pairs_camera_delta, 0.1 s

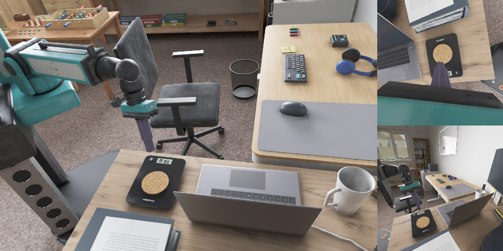R -132 76 928, 21 92 34, -77 -6 64, 0. Camera 774, -13 -74 -66

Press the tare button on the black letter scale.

position x=-8 y=+5 z=+42 rotation rx=-0.2 ry=-8.5 rz=+3.6
